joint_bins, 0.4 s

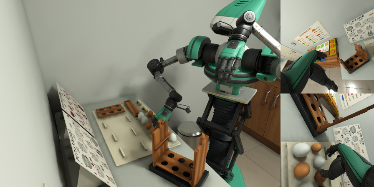R joints 47 58 -77 122 12 -73 49, 439 -216 84, 13 -40 -91, 96 28 1, 53, tips 15 13 124, 24 81 126, 6 82 125, -10 40 66, -22 39 59. L joints 97 37 -51 107 69 -113 56, 457 125 512, 0 0 -100, -100 0 0, 96, tips 15 12 123, 21 -106 124, 4 -106 125, -13 -107 122, -28 -104 102. Torso joints 328. Base. Camera 1245 402 829, -66 -61 -44, -66 75 -4

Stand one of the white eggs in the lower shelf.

121 124 125 117 118 136 133 111 128 132 128 128 122 128 128 122 128 128 128 128 128 128 128 128 128 128 128 128 128 128 255 128 128 128 128 128 128 128 128 128 128 128 128 128 128 128 128 128 128 128
